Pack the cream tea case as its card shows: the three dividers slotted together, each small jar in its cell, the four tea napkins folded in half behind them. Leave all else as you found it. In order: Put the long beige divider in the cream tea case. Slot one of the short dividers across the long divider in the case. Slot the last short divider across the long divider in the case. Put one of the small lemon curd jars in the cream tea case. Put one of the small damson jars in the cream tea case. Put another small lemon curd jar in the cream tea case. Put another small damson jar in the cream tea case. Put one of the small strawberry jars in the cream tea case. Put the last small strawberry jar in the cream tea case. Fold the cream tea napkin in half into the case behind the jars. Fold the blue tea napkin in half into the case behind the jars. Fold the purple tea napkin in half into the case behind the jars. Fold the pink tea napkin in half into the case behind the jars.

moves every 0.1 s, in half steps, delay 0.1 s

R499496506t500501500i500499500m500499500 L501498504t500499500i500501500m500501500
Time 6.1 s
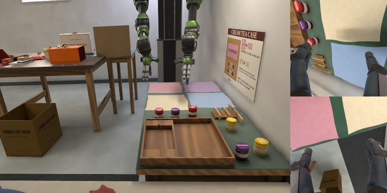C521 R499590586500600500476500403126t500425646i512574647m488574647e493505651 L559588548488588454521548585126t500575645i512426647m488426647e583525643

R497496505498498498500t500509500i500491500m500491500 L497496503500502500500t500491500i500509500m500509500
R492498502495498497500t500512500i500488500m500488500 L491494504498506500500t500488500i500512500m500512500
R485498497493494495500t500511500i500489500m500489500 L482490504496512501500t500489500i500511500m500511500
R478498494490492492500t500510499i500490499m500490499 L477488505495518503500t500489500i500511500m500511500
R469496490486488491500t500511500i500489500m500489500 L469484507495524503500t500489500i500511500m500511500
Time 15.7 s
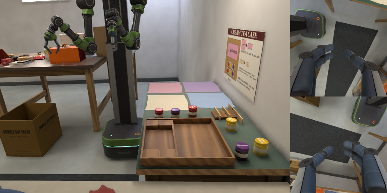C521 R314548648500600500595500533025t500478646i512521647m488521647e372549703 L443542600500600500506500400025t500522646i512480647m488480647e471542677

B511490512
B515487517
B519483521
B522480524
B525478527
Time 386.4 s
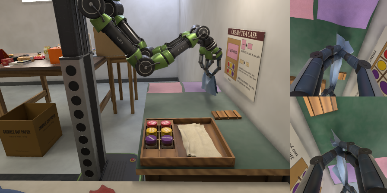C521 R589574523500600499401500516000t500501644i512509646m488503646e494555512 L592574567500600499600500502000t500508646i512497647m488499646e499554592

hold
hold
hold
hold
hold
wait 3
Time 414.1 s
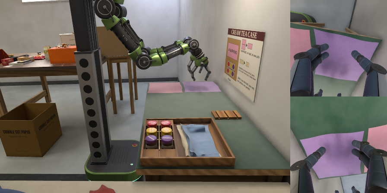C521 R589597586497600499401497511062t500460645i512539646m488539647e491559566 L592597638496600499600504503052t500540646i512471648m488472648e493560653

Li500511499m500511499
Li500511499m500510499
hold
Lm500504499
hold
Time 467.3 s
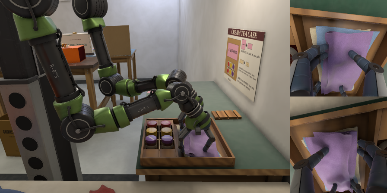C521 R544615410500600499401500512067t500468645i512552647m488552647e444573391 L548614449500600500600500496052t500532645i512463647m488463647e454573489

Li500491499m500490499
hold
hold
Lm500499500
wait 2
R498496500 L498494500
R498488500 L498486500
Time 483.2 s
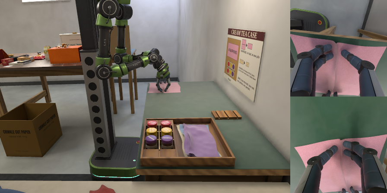C521 R527616589502600499401502513011t500490649i512518647m488518647e427573561 L529616641500600499600500498018t500514646i512476647m488481646e440573686

Rt500509497i500495500m500495500 Lm500505500
Ri500495500m500495500 Li500501500m500505500
Ri500495500m500495500 Lm500505500
Ri500495500m500495500 Lm500505500
Ri500495500m500495500 Li500501500m500505500
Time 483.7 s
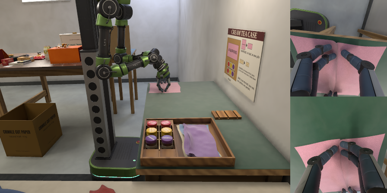C521 R527616589502600499401502513004t500490649i512511647m488511647e427573561 L529616641500600499600500498015t500514646i512476646m488488647e440573686

Ri500495500m500495500 Lm500505500
Ri500495500m500495500 Li500500501m500505500
Ri500494500m500494500 Lm500503500
Ri500494500m500494500 Lt500491496i500507498m500507497
Rt500513495i500495498m500495498 Lt500482492i500513496m500514494
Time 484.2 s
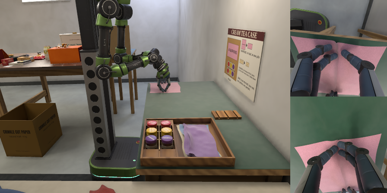C521 R526616589502600499401502513000t500490649i512505648m488505648e427573561 L529616641500600499600500498013t500514646i512476647m488491647e440573686

Rt500523489i500489494m500488494 Lt500478489i500518494m500518491
Rt500530483i500483490m500483490 Lt500485492i500516495m500514493
Rt500531482i500483490m500482490 Lt500486493m500515493
Rt500530483m500483491
Ri500483491 Lm500516493
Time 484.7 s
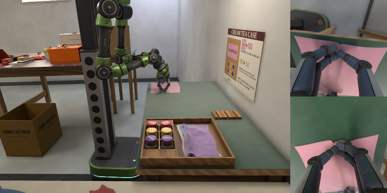C521 R526616589501600499401502513000t500491648i512503646m488503646e427573561 L529617640499600499600501497000t500504642i512488643m488495645e440573686

Li500507498
R493514495 L500504498
R493512495
L500502498
R493510495 Lt500486492
Lm500517492
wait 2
Li500507497
R495508495 L498500498
R495502495 L500494498
R495496495 L500488498
R497490495 L500484498
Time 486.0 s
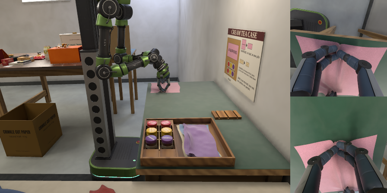C521 R526616589500600499401500513000t500492648i512504646m488503646e427573561 L529617640499600499600501498000t500504642i512489643m488495646e440573686

R499486496 L500482498
R499482496m500485492 L500482498
R499482496t500525485 L500480498
R499482496 L500482498
R499482496t500521487 L500482498
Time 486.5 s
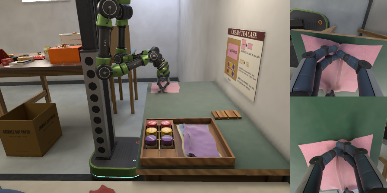C521 R526613589500600499401500513000t500499645i512502646m488501645e428573561 L529613640500600499600500497000t500504642i512489643m488495646e441573685

R499482496 L500482498
R500486498 L498486498
L498492498
hold
hold
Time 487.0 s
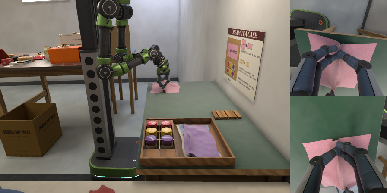C521 R526609589500600499401500513000t500499645i512502646m488501645e429573562 L529609640499600499600501498000t500504642i512489643m488495646e441573685

R499502496
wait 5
R497502495
hold
hold
hold
R502504498m500486492
R505504497t500510493i500494496m500495496
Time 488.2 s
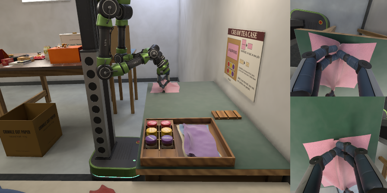C521 R526609589500600499401500513000t500499645i512502646m488501645e429573562 L529609640499600499600501498000t500504642i512489643m488496646e442573685

R508508498t500489499i500511500m500511500
R508512498t500476501i500522501m500518501
R503520497i500519501m500524502
R502524498t500482501i500517501
R499528496
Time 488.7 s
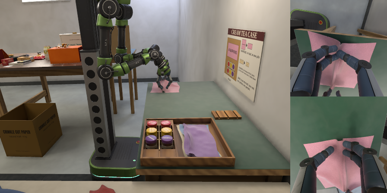C521 R527611589500600499401500513025t500478646i512520647m488520646e430573562 L529609641499600499600501498000t500504642i512489643m488496645e442573685

R497528497
R497528497
R498524498
R500518498
hold
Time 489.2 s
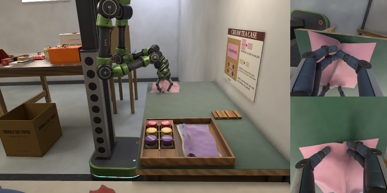C521 R527616589500600499401500513038t500472645i512527647m488527647e429573562 L529609640499600499600501498000t500504642i512489643m488496645e442573685

hold
hold
R499498496
R501492496
R502484498
R502478498
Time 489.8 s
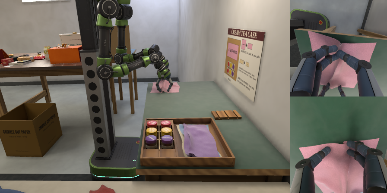C521 R527616589500600499401500513038t500472645i512527647m488527647e429573562 L529609640499600499600501498000t500504642i512489643m488496645e442573685

R502476498
R502478498
R502484498
hold
hold
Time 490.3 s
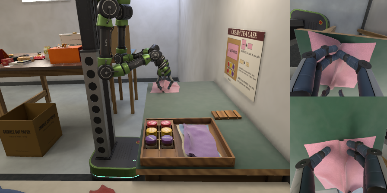C521 R528611589500600499401500513038t500472645i512527647m488527647e430573562 L529609640499600499600501498000t500504642i512489643m488496645e442573685

hold
R497502497
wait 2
R505500497
R511498496
R517496494
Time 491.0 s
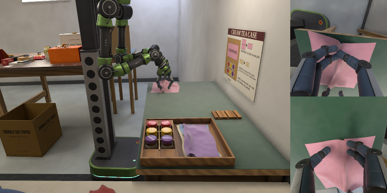C521 R528611589500600499401500513038t500472645i512527647m488527647e430573562 L529609640499600499600501498000t500504642i512489643m488496645e442573685

R519496494
R517496492
R512498489
R507500486
R503500485
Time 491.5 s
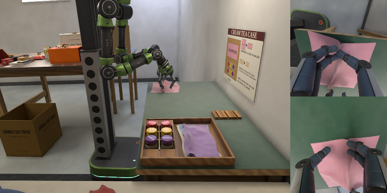C521 R532610588500600499401500513038t500472645i512527647m488527647e433574564 L529609640499600499600501498000t500504642i512489643m488496645e442573685

R501500485
R499498486
hold
hold
hold
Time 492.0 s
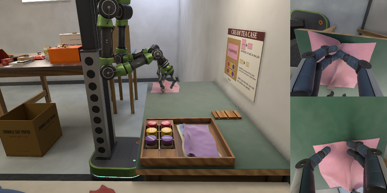C521 R532609586500600499401500513038t500472645i512527647m488527647e433574564 L529609640499600499600501498000t500504642i512489643m488496645e442573685

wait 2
R492504502t500494500i500506500m500506500
R483504506
R472506512
R465508518
R465508518
R467510517
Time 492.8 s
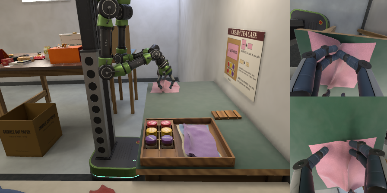C521 R529610587500600499401500513049t500466645i512533647m488532647e431573563 L529609640499600499600501498000t500504642i512489643m488496645e442573685

R474516512
R483520508
R490524502
R494524499
R498524498
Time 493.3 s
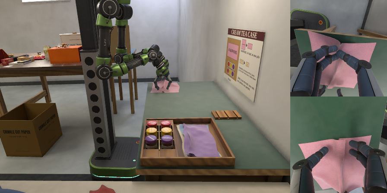C521 R524613590500600499401500513049t500466645i512533647m488533647e427573561 L529609640499600499600501498000t500504642i512489643m488496645e442573685

R498520498
R499516496
R497510497
hold
hold
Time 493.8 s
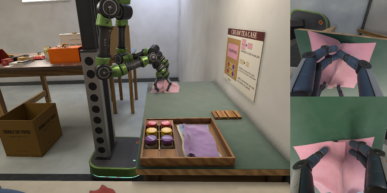C521 R524616590500600499401500513049t500466645i512533647m488533647e427573560 L529609640499600499600501498000t500504642i512489643m488496645e442573685

hold
R502502498t500504500i500496500m500496500
R505502497t500512500i500488500m500488500
R507504496i500488500m500488500
R509504496t500505499i500495499m500496499
R509504496t500513496i500488497m500489497
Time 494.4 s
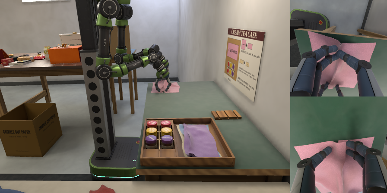C521 R525616590500600499401500513030t500477645i512525647m488523647e428573561 L529609641499600499600501498000t500504642i512489643m488496645e442573685

R509504496t500520492i500481494m500484495
Rt500500501i500499500m500500501
Rt500503500i500497500m500497500
R500502498t500505499i500495499m500495499
Rt500494503i500504502m500504502
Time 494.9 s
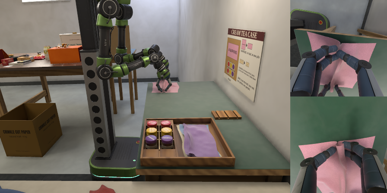C521 R527617590500600499401500513012t500486643i512516645m488515645e428573561 L529609640499600499600501498000t500504642i512489643m488496645e442573685

Rt500491503m500506502
hold
Rt500495501m500505501
Rt500496501i500503501m500504501
Ri500503501
Rt500497501m500503501
Rt500497501i500503501
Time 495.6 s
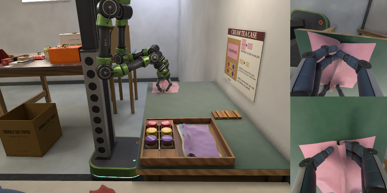C521 R527616590500600499401500513024t500479645i512520647m488520647e429573561 L529609640499600499600501498000t500504642i512489643m488496645e442573685

Rm500503501
hold
Ri500503501
Ri500503500
hold
Ri500503500
hold
Rm500503500
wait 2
Ri500500501
Ri500499500
Rm500500501
Rm500499500
Ri500499500m500498500
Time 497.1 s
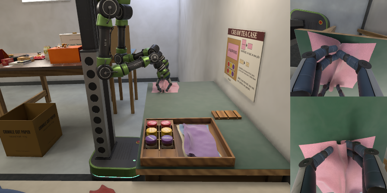C521 R527616590500600499401500513025t500479646i512521647m488521647e429573561 L529609640499600499600501498000t500504642i512489643m488496645e442573685

hold
Rm500498500
hold
Rm500498500
hold
hold
Rm500497499
hold
hold
Rm500501500
hold
hold
Rt500499500i500499500
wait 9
Rt500500501i500498500
hold
hold
hold
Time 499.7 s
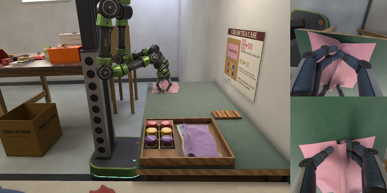C521 R527616590500600499401500513023t500479646i512519647m488520646e429573561 L529609640499600499600501498000t500504642i512489643m488496645e442573685

Ri500501500
Rt500499500
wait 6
Ri500501500
Rt500498500
hold
hold
Rt500503500i500496500m500497500
Rt500504500m500496500
Ri500495500
Rt500505500i500495500m500496500
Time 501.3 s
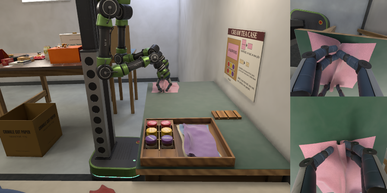C521 R527616590500600499401500513020t500480645i512517647m488517646e429573561 L529609640499600499600501498000t500504642i512489643m488496645e442573685

Rt500505500i500495500m500496500
Rt500505500i500495500m500496500
Rt500506500i500495500m500496500
Rt500506499i500495500m500496500
Rt500501499i500495500m500496500
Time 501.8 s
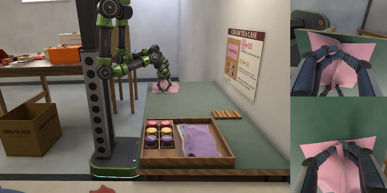C521 R527616590500600499401500513008t500485646i512510647m488511646e429573561 L529609640499600499600501498000t500504642i512489643m488496645e442573685

Ri500495500m500496500
Ri500495500m500496500
Ri500494500m500496500
Rm500495500
Ri500499499m500495500
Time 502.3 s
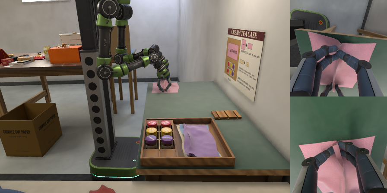C521 R526616590500600499401500513004t500485645i512506647m488506646e429573561 L529609641500600499600500498000t500504642i512489643m488496645e442573685

Rm500495500
Rt500502499i500496498m500499499
Rt500510496i500489496m500493496
Rt500517492i500484493m500487493
Rt500519491i500484492m500485492
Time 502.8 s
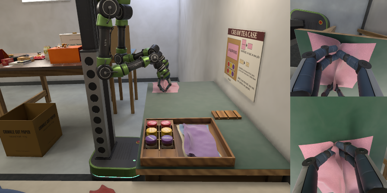C521 R526617590500600499401500513000t500488644i512501646m488503646e429573561 L529609640499600499600501498000t500504642i512489643m488496645e442573685

hold
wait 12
R500494498
R498488498
R498480498
R497478497
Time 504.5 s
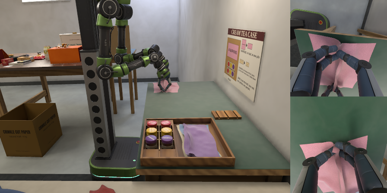C521 R527615590500600499401500513000t500489643i512500645m488502645e429573561 L529609640499600499600501498000t500504642i512489643m488496645e442573685

R497478497
R497478497
R498480498
R498480498
R500486498
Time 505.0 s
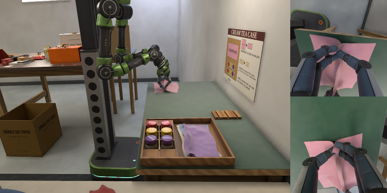C521 R526611590500600499401500513000t500489643i512500645m488502645e429573562 L529609640499600499600501498000t500504642i512489643m488496645e442573685

hold
hold
hold
R497502497
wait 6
R500494498 L500492498
R502484498 L500482498500498500500
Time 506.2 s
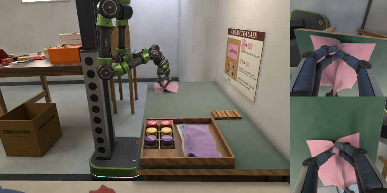C521 R526609590500600499401500513000t500489643i512500645m488502645e430573562 L529609640499600499600501498000t500504642i512489643m488496645e442573685

R502474498 L502470498
R503468497 L502464498
R503464497 L503458497
R503462497500502500500 L503456497500498500500
R503462497 L503456497
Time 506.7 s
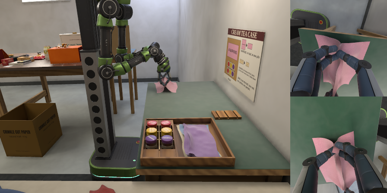C521 R527604591500600499401500513000t500489643i512500645m488502645e431573563 L530604641499600499600501498000t500504642i512489643m488496645e443574684

R503462497 L502456498
R503462497 L503456497
R503462497500502500500 L503456497502498500500
R507464496 L507456496
R511464496 L509458496
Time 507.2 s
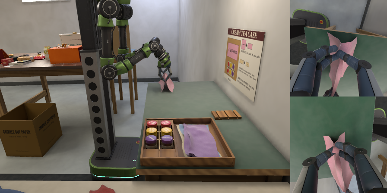C521 R528596591500600499401500514000t500489643i512500645m488502645e436574564 L531594641500600499600500500000t500504642i512489643m488496645e448574680

R518466496 L518458496
R523464495 L524460497
R536464494 L538462494
R546466494 L548466494500498500500
R556468494 L558468492
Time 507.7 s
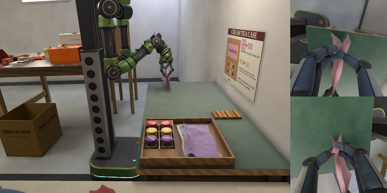C521 R532589590500600499401500514000t500489643i512500645m488502645e442574566 L535586640500600500600500500000t500504642i512489643m488496645e454574677

R560470493 L562470493
R562472493 L564472493
R562472493 L566472492
R564474493 L566474492
R564476493 L566474492
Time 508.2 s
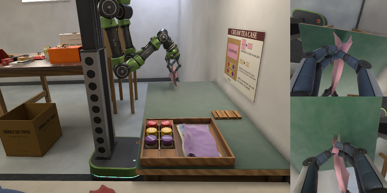C521 R545582589500600499401500514000t500489643i512500645m488502645e459573571 L549580639499600499600501501000t500504642i512489643m488496645e470573669

R566478494 L566476492
R566482494 L568480492
R568484492 L568486492
R568488492 L570490491
R570492491 L570492491
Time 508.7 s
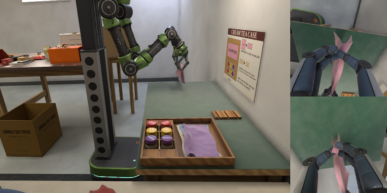C521 R558579589499600499401500514000t500489643i512500645m488502645e470571573 L561576638499600499600501501000t500504642i512489643m488496645e480570665

R570496493 L570496491
R570500493 L570498491
R570500493 L570500493
R570500493 L570500493
R570500491 L570500491
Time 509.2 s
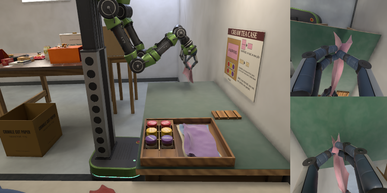C521 R572577588499600499401500514000t500489643i512500645m488502645e482566574 L576575637499600500600501501000t500504642i512489643m488496645e491565662

R570500491 L570500491
R570500491 L570500491
R566500492 L568500492
R562502493 L562500493
R550502494 L550500494
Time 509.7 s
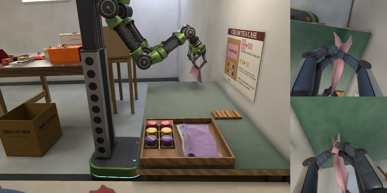C521 R586577587499600499401499514000t500489643i512500645m488502645e492561575 L590575636499600499600501501000t500504642i512489643m488496645e501560659

R536500494 L536500494
R520500496 L520500496
R507500496
R502500498 L502500498
hold
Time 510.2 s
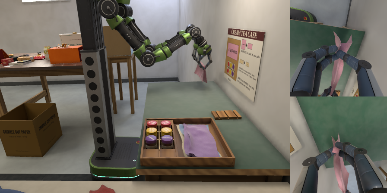C521 R594577586500600499401500514000t500489643i512500645m488502645e498557575 L598575635499600499600501501000t500504642i512489643m488496645e506556658

hold
hold
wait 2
R496500499
hold
hold
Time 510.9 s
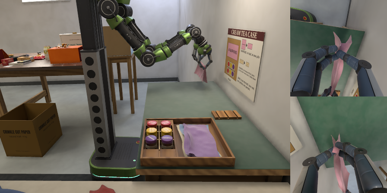C521 R594577586500600499401500514000t500489643i512500645m488502645e498557575 L598575635500600499600500501000t500504642i512489643m488496645e506556658

hold
hold
Lt500486493
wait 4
Lm500517492
B500498500
B500492500
Lt500486492i500507498 B500485500
B500479500
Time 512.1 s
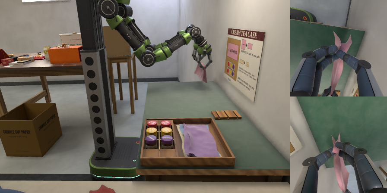C521 R594577586500600499401500514000t500489643i512500645m488502645e498557574 L598575634500600499600500501000t500503642i512489643m488496646e506556657

B500473500
B500466501
B500460501
B500455501
B500450500
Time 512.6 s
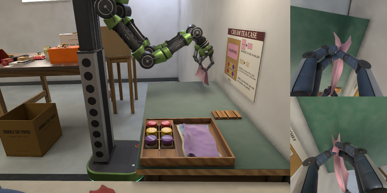C521 R593577570500600499401500514000t500489643i512500645m488502645e496557558 L596575619500600499600500501000t500503642i512489644m488496646e505556641

B500446501
B501441501
B501437501
B500430499
B500429501
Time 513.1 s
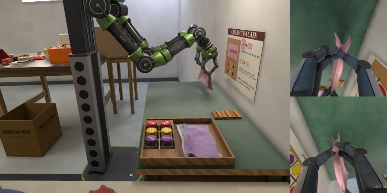C521 R590577540500600499401500514000t500489643i512500645m488502645e495557530 L594574589500600500600500501000t500503642i512489644m488496646e502556613

R498498511 B500429501
B500428501
B500427501
B500426501
B500426501
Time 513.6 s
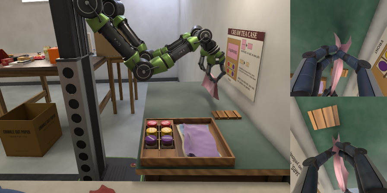C521 R587577504500600499401500514000t500489643i512500645m488502645e492557492 L591575552500600499600500502000t500503642i512489644m488496646e499557576

B501426501
B501428501
B500429501
B500432501
B500434501
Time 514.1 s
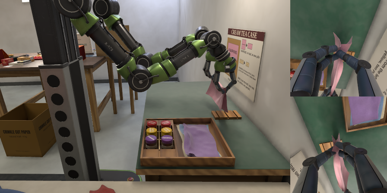C521 R585577461500600499401500513000t500489643i512500645m488502645e489557446 L588575510500600500600500502000t500503642i512489644m488496646e495557530

B500438500
B500442500
B500447500
B500451501
B500456501
